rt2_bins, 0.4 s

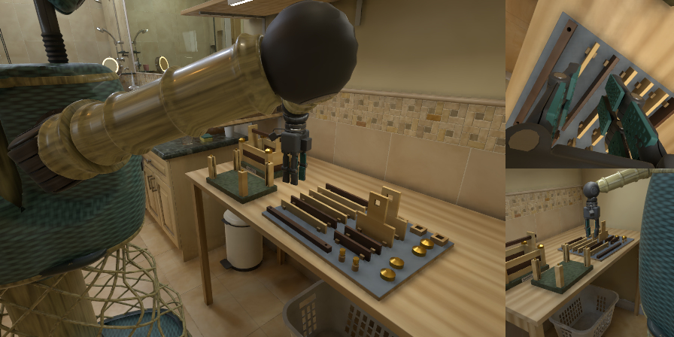R 650 -101 138, 0 0 -100, 84 54 0, 34. Base. Camera 283 -859 491, 27 89 -36, 95 -30 -3

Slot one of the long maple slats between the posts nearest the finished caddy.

0 130 98 109 128 129 75 177 128 128 128
